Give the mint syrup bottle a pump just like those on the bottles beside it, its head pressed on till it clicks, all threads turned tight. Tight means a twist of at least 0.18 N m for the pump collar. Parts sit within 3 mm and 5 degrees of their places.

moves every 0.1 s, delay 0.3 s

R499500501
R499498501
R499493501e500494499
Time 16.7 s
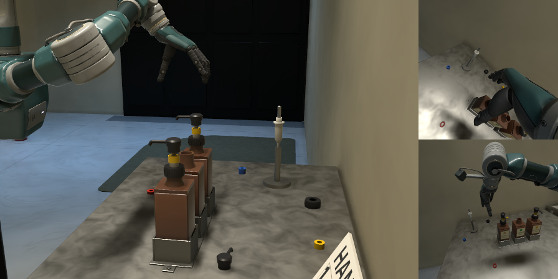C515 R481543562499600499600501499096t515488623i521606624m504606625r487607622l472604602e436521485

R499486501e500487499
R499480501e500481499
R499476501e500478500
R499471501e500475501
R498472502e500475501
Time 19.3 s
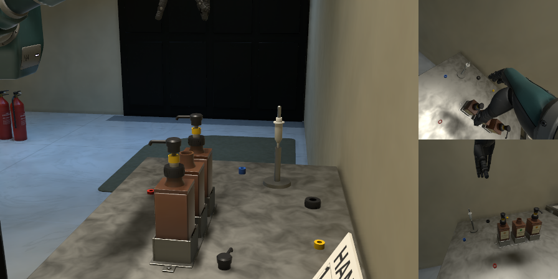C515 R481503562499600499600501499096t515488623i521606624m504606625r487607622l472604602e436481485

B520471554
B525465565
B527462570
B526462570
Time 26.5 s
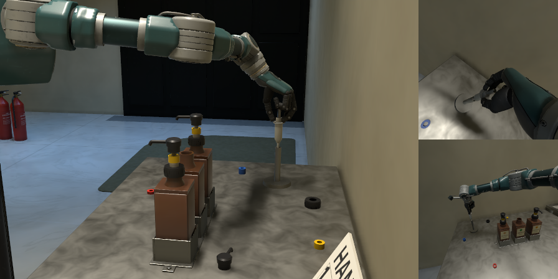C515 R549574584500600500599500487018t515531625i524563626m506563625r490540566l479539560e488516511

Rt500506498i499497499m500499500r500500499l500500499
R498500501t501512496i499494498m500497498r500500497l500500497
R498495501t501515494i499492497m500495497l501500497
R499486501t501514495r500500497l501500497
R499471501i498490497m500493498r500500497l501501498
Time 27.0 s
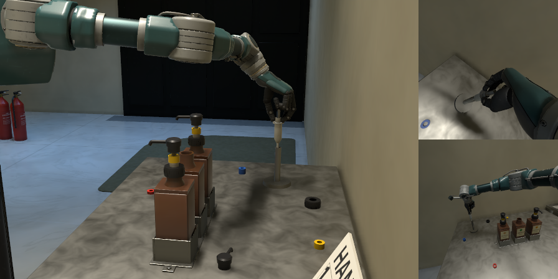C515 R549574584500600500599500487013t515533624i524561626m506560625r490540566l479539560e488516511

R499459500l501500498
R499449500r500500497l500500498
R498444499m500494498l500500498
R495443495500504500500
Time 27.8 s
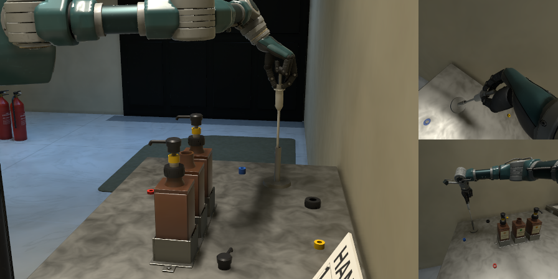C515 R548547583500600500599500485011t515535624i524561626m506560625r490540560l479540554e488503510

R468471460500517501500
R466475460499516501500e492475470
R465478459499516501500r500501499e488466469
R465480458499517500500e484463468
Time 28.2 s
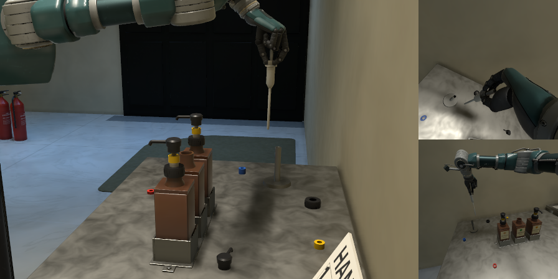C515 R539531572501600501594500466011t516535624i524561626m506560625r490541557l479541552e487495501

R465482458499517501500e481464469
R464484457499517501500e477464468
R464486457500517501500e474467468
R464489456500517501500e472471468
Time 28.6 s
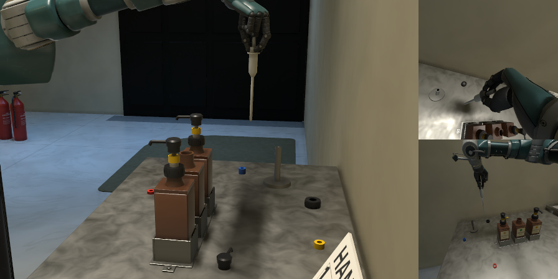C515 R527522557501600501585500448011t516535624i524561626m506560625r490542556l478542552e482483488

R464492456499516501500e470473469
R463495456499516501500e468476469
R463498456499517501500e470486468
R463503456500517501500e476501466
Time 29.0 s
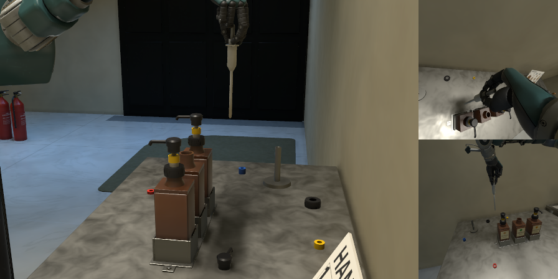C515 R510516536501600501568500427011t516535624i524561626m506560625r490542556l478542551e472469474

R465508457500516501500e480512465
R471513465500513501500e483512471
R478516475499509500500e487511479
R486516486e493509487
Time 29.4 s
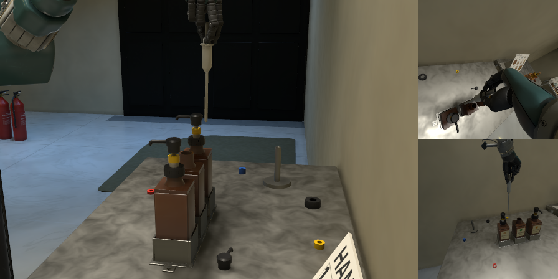C515 R495515518500600501549500413011t516535624i524561626m506560625r490542556l478542551e459463461

R492513493
R496508498
R498506499
hold
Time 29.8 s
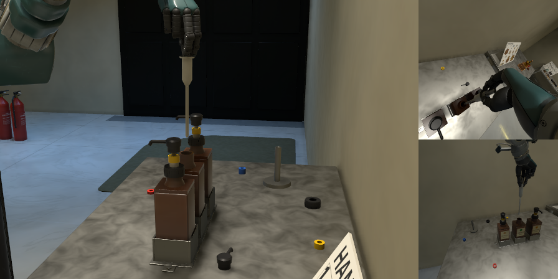C515 R486521506501600500537500407011t516535624i524561626m506560625r490542556l478542551e454467452

hold
hold
hold
hold
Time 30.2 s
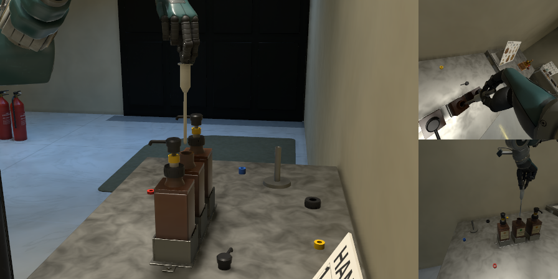C515 R486524505500600500537500407011t516535624i524561626m506560625r490542556l478542551e454469451

R496504502500500499500
R495511503500500497500
R495523503500500497500
R496533503
R497544502e512512504
R497551501t500512496m500493497r500501499l500500499e514514507
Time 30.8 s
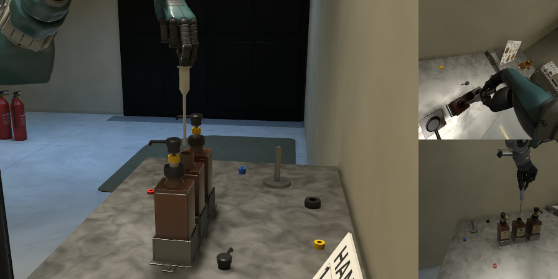C515 R485525506501600500537499407011t516535624i524561626m506560625r490542556l478542551e455469451

R497553501e516516508
R497553501e517519508
R498551501e518528506
R498546501e516535502
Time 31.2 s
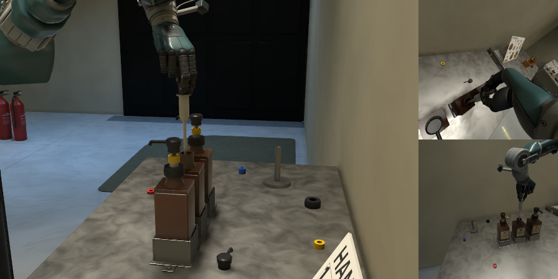C515 R485544506503600499537498407011t516535624i524561626m506560625r490542556l478542551e460473454

R498535501e511531500
R497524501e506520499
R497515501501500500500
R498509501t501510497i499495498m499494497
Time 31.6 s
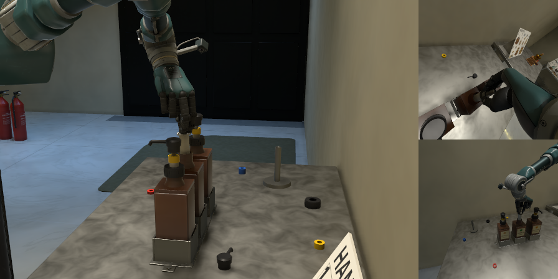C515 R485563506503600499537498407010t515534624i523559625m506560625r490543555l478542551e468484457

R498504501t500503499i500498499m500498499
R498501501t500499500i500501500m500501500
R498500501t500498500i500501500
Rt500498500i500502500m500502500
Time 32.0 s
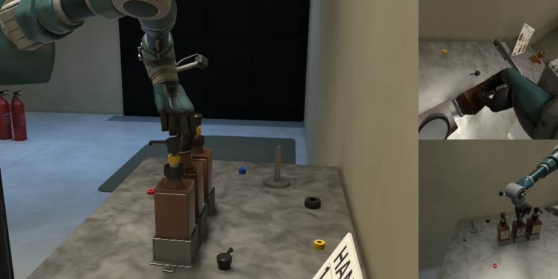C515 R484573506503600499537498407010t515535624i523559625m506560625r490543555l478542551e470490458

Rt500497500i500502500m500502500
Rt500496500i499504500m500504500
Rm500504500
Ri499503500
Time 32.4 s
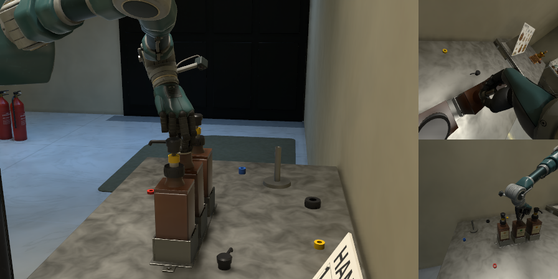C515 R484573506503600499537498407014t516533624i524561625m506562625r490543555l478542551e470490458

Rm500501500
R499497501t500496500i500505500m500503500r500499502l500499501
R499492501t500490500i500511499m500509500r500498506l501498505
R499482501t500486500i500516499m500513500r500499505l500499504
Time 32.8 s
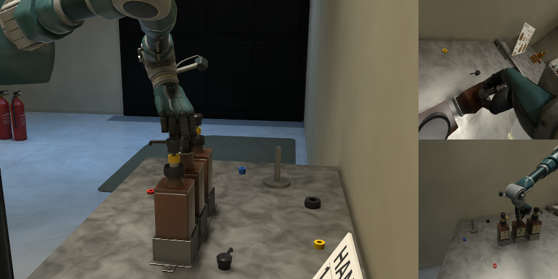C515 R484574506503600499537498407022t516529624i523566625m506566625r490543555l478542551e470490458

R499469500t500488500i500510500r500499507l501499506
R505462503500499499500m500506500
R521463508499495500500r500499505l501499504
R537472514499490500500i500499500r500500502l500500502e499485505
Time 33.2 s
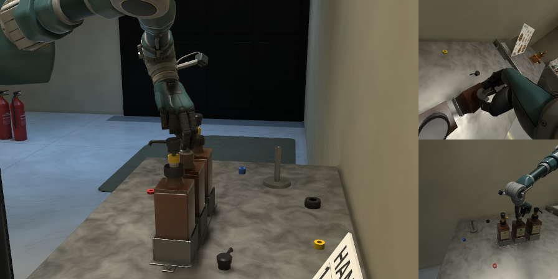C515 R484570506503600500537498407039t515521624i523576625m506574625r490541560l478540554e469489457

R547486519500485500500e504490511
R551499521500482500500r500500501l500500501e508495513
R551508521500481500500e511504514
R550513522500481500500e513513512
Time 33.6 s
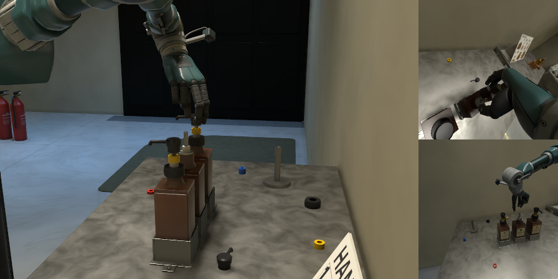C515 R492556509503600500543498410051t515514624i523581625m506580625r490540565l479539559e466483456

R548519521500481500500e515525512
R547523521500481499500e514525511
R545528521500481499500e514518516
R543530521500481499500
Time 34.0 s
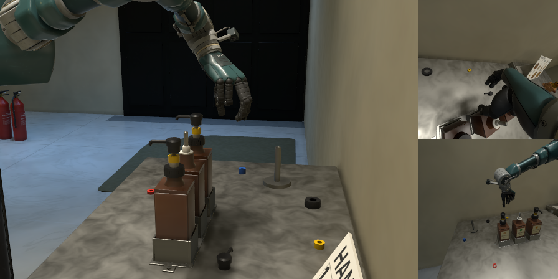C515 R514558517502600500565499424051t515513624i523580625m506580625r490540566l479539560e471483462

R541533521500481500500
R539536520500481500500
R537539519500481499500
R535541518501481499500
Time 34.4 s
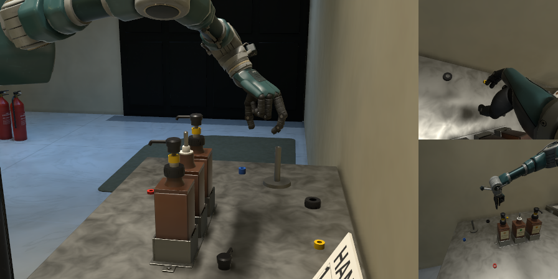C515 R534568526501600500583499444051t515513624i523580625m506580625r490540566l479539560e478491469

R533544518501481500500
R530546517500481500500
R527548515500481499500
R522546513500483499500
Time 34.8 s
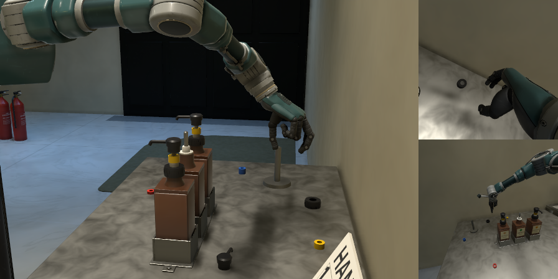C515 R551583533500600500595500468051t515513624i523580625m506580625r490540566l479539560e483499479

R515540509500486499500
R508531506500489499500
R503522503501493500500
R500514502501495500500
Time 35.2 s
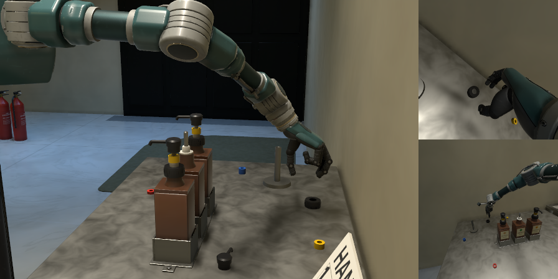C515 R564602540500600500600500494051t515513624i523580625m506580625r490540566l479539560e486512490

R499509501
R498505501
hold
hold
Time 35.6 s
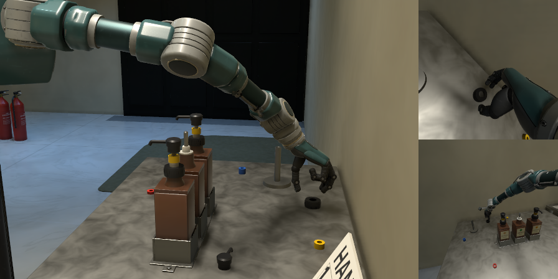C515 R567612541500600500600500506051t515513624i523580625m506580625r490540566l479539560e486520495

hold
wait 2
R500502500
R501506500499499500500
R502512500
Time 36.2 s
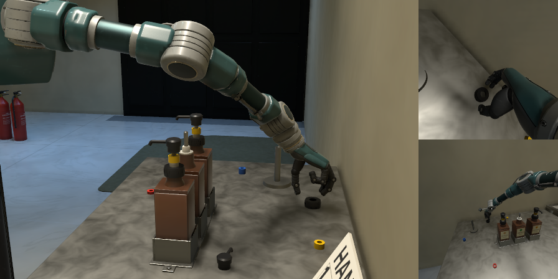C515 R567613542500600500600500507051t515513624i523580625m506580625r490540566l479539560e486521495

R502516500t500503500i501497500m500497500
R501515500t500508500i501492500m500492500
R500510500t500504500i500495500m500495500
Rt500511499i499495500m500496499r500500499l500500499
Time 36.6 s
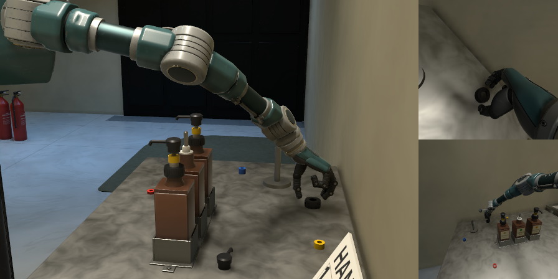C515 R568617541500600500600500508051t515514624i523580625m506580625r490540566l479539560e486523498

Rt499500500i500499500m500499500l501500500
Rt499503500i500496500m500496500
R498499500t501508499i500495499m500495499
Rt503526493i499488497m500489496r500500497l500500498
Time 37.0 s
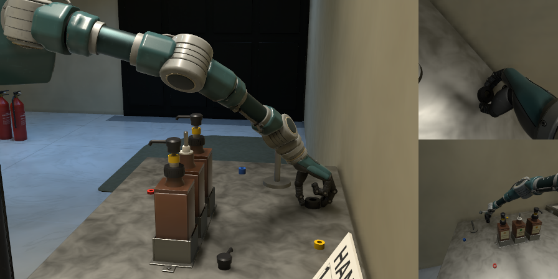C515 R569621541500600500600500508038t515521624i523574625m506574625r490540566l478539559e485528501

Rt505540485i498482495m499483493
R497498501500501500500t504539484i498481495m499483493r500500497l500500497
R497493501500502500500t504539484i497479494m499481493r500500497l501500497
R497486500500504499500t504537485i497479494r500500497
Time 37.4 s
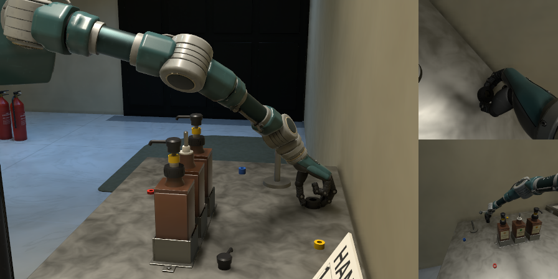C515 R569621541500600500600500508035t515522624i524572625m506572625r490540564l479539559e485528501

R495473498500508499500t503534487i497480495m500482494r500500497l501501498
R491462497500512500500t503531489i498482496m500484495r500500497l500500498
R485453494500516500500t502528491i498484496m500486496l500500498e503463482
R479450491500518500500t502525493i499486497m500487496r500501497l500500498
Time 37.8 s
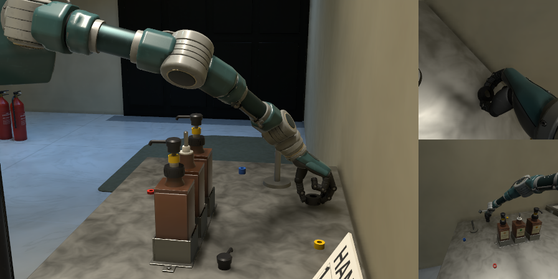C515 R569617541501600500600499504033t516524624i524572625m505572624r490540561l479539555e486525499

R474449488500519500500t502522494i499487497m501488496l500501498
R470452486500519501500t502520495i499488498m501489497
R467455485500519501500t501519495i498490497m500491497r499501499l500501499
R465458484499519501500l500501499
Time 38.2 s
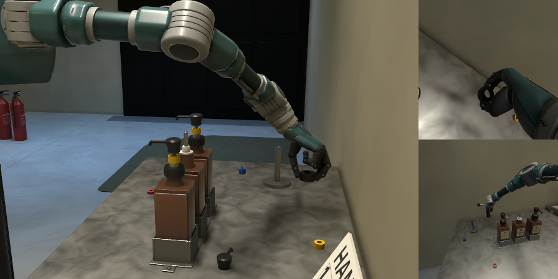C515 R562599538501600500598499481034t515523624i524572625m505572625r491541558l479540553e487511491

R463460482499519501500t502520495i498490498r499501499
R461462482500519501500t502524493i499488497m500489496r500502499e489477479
R458464481500519501500t503528492i499486497m500487496l500501500
R457466481500519501500t503529491i498485496m500486495
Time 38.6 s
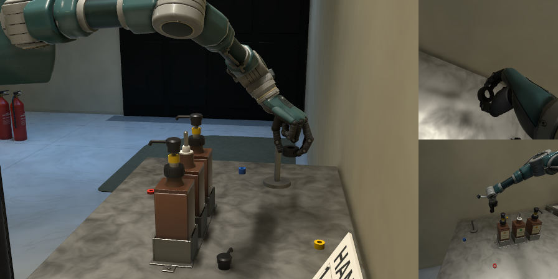C515 R548581531501600500589499455034t515522624i524572625m506572625r490542556l478541551e483499480

R456469481500519501500
R454471480499519501500t503528491
R452474480499519501500
R451476481500518501500t503527492i499486497m500487496e486492481
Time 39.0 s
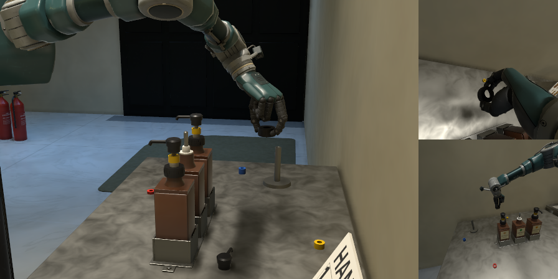C515 R531567523501600501574500432034t515523624i524572625m506571625r490543556l478542551e478491471

R450480481500516501500e485494480
R448484481500514501500e484498478
R447491481t502525493i498487497m500488496e482504475
R449497483500503501500e482507476
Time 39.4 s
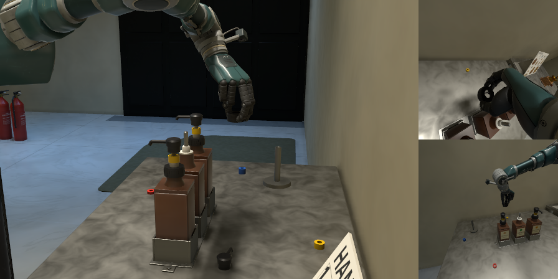C515 R512556515501600501554500416034t515523624i524572625m506571625r490543556l478542551e472487462

R457506487t502523493i498488497m500489496
R467511492
R479513497t502523494
R489511499
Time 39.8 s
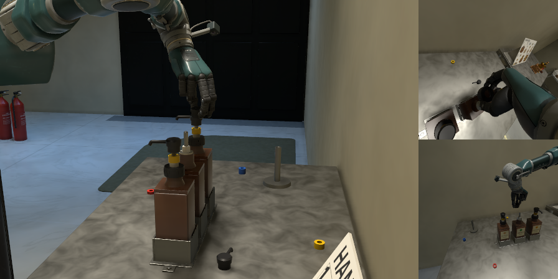C515 R491554508502600502545501411034t515523624i524572625m506571625r490543556l478542551e465487452

R494509500
R497506500t502524493
R498502501
hold
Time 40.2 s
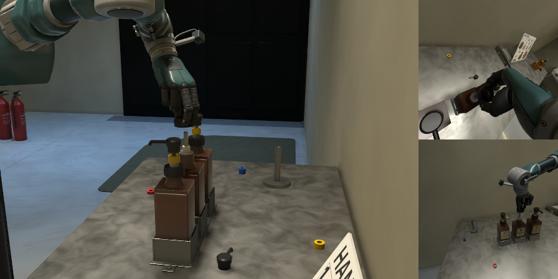C515 R484559506501600501545501411034t515522624i524571625m506571625r490543556l478542551e463490450

Rt503525493i498487497
hold
hold
R500505500
R502512499
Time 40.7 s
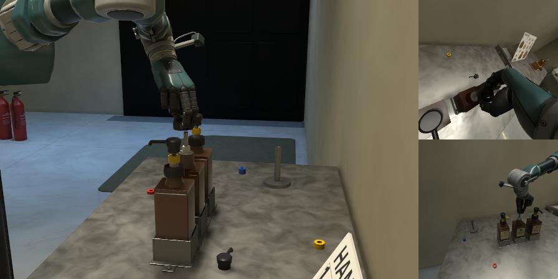C515 R484560506501600501545501411034t515522624i524571625m506571625r490543556l478542551e464491450

R502522499
R501528500
R500525501e506506505
R499517501
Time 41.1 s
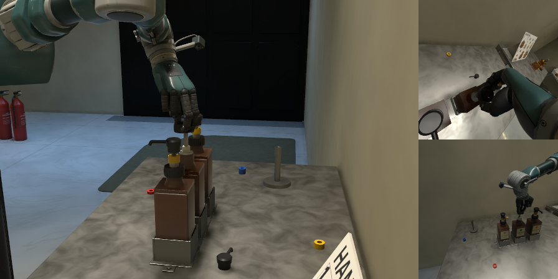C515 R484562506500600501545501411034t515522624i524571625m506571625r490543556l478542551e464492450

R498510501
R498507501
R499505501
R499504501
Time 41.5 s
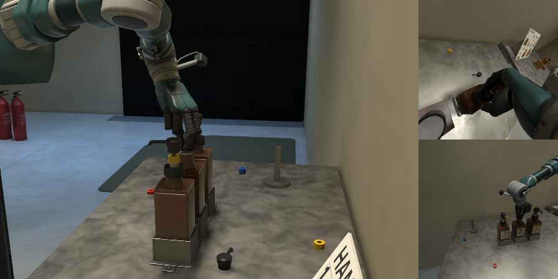C515 R485572506501600501545500411034t515522624i524571625m506571625r490543556l478542551e467495453

hold
hold
hold
R498501500500516500500
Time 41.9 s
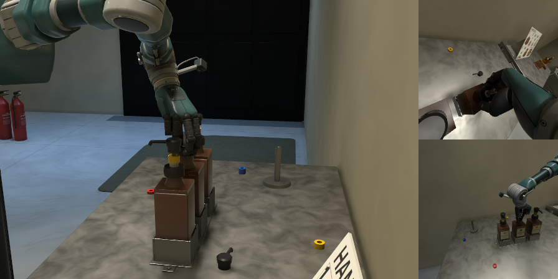C515 R485575506501600501545500411034t516523624i524572625m506571625r490543556l478542551e468496453

R498501500499533501500
R498501500499548502500e512502516
R498502499500556501500t501526493m500489497
R497502499500560500500
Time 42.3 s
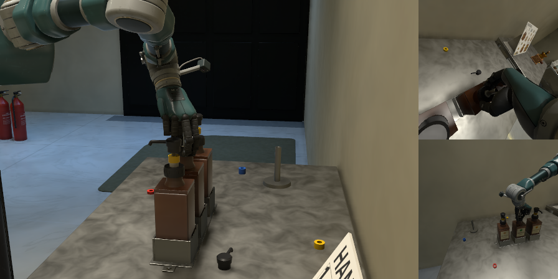C515 R485575506501600501532500405034t516522624i524572625m506571625r490543556l478542551e468496454

R496502498500560501500e499506498
R496502499500560501500e495505492
R496502499500561501500e489507484
R496502499500561501500t502526492i498489497m500491497e484509478
